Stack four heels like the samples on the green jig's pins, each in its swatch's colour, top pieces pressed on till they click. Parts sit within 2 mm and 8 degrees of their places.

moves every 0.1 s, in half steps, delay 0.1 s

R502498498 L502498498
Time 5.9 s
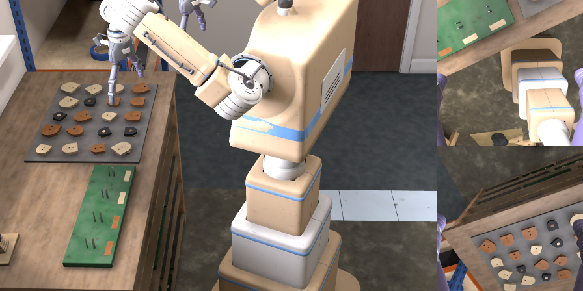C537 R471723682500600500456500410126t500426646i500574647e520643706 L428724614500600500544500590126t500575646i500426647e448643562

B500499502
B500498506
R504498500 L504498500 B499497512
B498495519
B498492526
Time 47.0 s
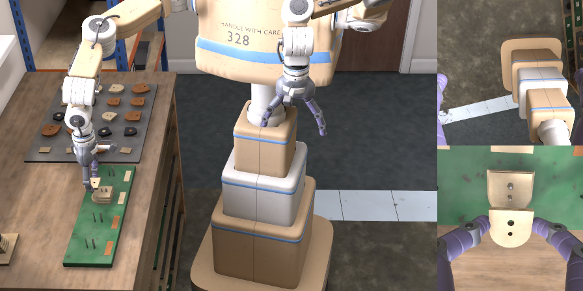C537 R400784584500600500495500400038t500473646i500528647e411694633 L538724561500600500404500529126t500575646i500426647e586643588

hold
R502496504
R504496506
R510498505
R520498505
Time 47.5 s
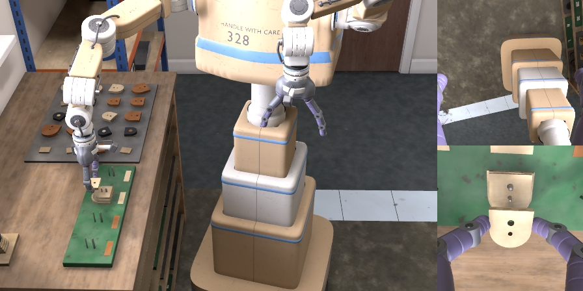C537 R401784584500600500495500400038t500473646i500528647e411694633 L538724561500600500404500529126t500575646i500426647e586643588

R530502504500500502500
R534504503
R528508504
R520508505
R510508503
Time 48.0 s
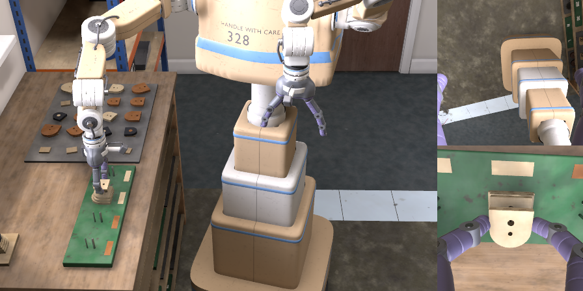C537 R407786584499600500495500400038t500473646i500528647e411695633 L538724561500600500404500529126t500575646i500426647e586643588

R504508504
R502510504
R504510502t500505499i500493498
R504508502t500502500i500497500
R502504504t500499500i500501500
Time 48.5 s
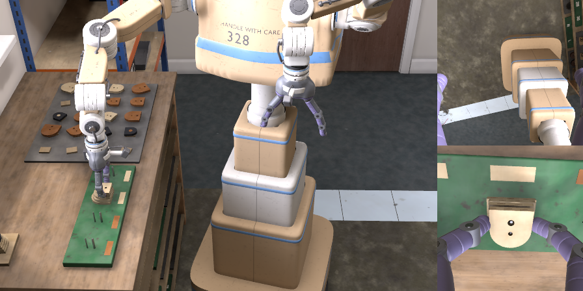C537 R408790584499600500495500400039t500473646i500528647e412698633 L538724561500600500404500529126t500575646i500426647e586643588

R502500504t500497500i500503500
Rt500495500i500505500
hold
Ri500502500
hold
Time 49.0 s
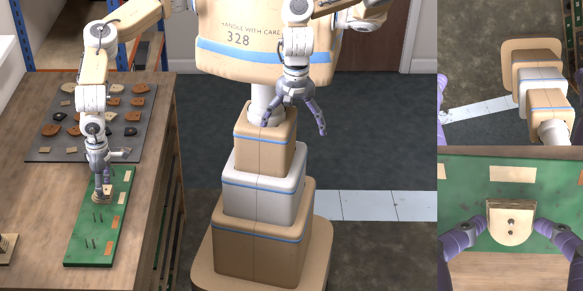C537 R408790584499600500495500400049t500467646i500533647e412698633 L538724561500600500404500529126t500575646i500426647e586643588

hold
R500496504
R500496506
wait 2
R502496504500500502500
hold
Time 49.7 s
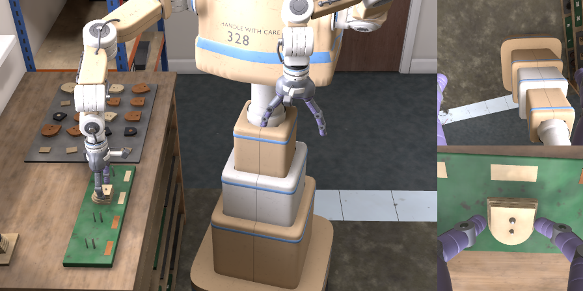C537 R407790584499600500495500400049t500467646i500533647e412698633 L538724561500600500404500529126t500575646i500426647e586643588

R502486504t500501500i500499500
R502470506
R492464527498502500500e472474522
R479468564500504500500e446472556
R467480597500508500500e432478579
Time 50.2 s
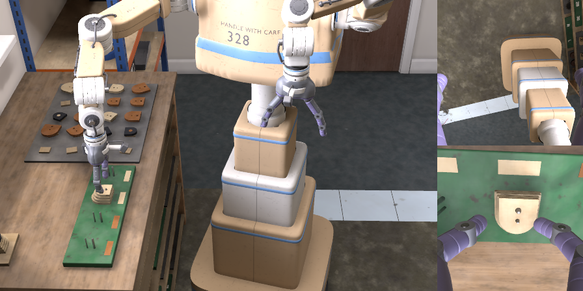C537 R406785588498600499494499400047t500468646i500532647e408695636 L538724561500600500404500529126t500575646i500426647e586643588

R460490615500512498500
R457494622500514498500
R457498620502514498500
R459496617502516500500
R457496622502516500500
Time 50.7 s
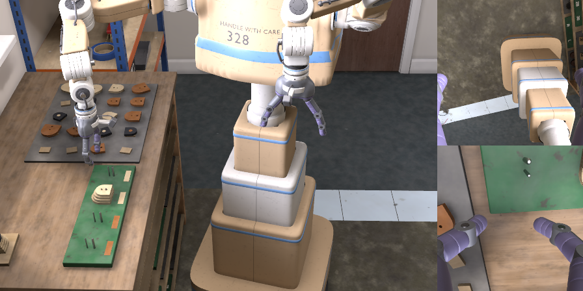C537 R395784617499600499482499402047t500468646i500532647e391692663 L537724561500600500404500529126t500575646i500426647e586643588

R457496622502514498500
R455498624502514498500
R453498620500516500500
R448496614500516500500
R440496611502514500500
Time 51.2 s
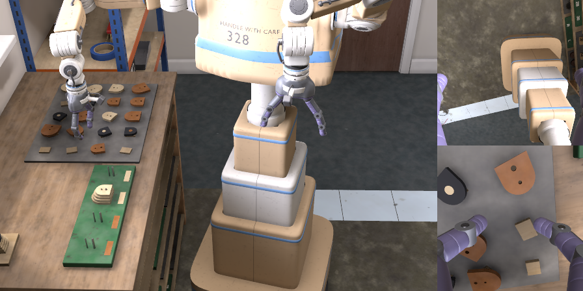C537 R384784646499600500470499405047t500468646i500532647e388691695 L537724561500600500404500529126t500575646i500426647e586643588

R430496607502514500500
R425496600500516500500
R417496598500516500500
R420504588500512502500
R430518579502510502500
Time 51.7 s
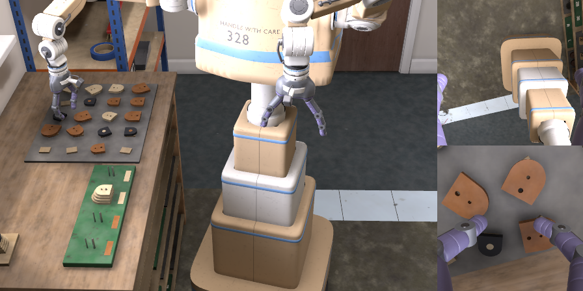C537 R362784677501600500456500410047t500468646i500532647e393689713 L538724561500600500404500529126t500575646i500426647e586644588

R449526566
R471528542500502502500
R488522523
hold
R502500502
